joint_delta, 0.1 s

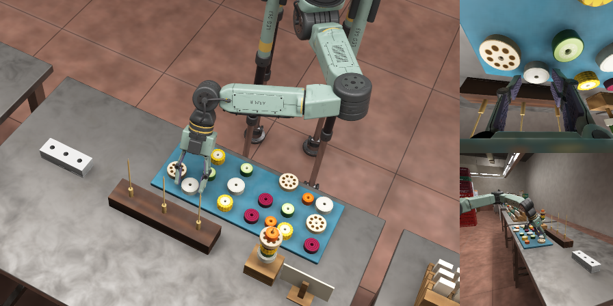R joints -25 100 93 112 112 80 93, 746 -243 47, 50 -3 -87, 6 100 0, 56. Torso joints 619. Base. Camera 1695 -48 1457, -60 -6 -80, -20 98 8

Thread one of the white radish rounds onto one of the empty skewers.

R500487503500513502500500 B500500500
